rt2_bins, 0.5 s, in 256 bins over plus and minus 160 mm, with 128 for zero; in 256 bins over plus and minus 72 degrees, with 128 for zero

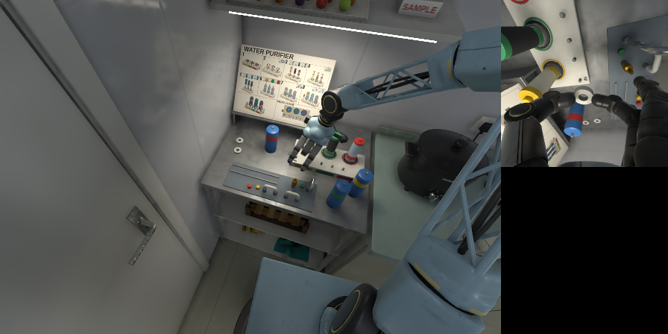R 674 152 960, 13 17 -98, -95 32 -7, 25, tips 0 -27 158, 30 94 176, 0 22 160, -30 94 176. Base. Camera 11 222 1674, 57 15 -81, 25 -97 0

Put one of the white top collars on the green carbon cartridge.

0 183 62 153 129 125 118 237 128 128 128 128 128 128 128 128 128 128 128 128 128 128 128
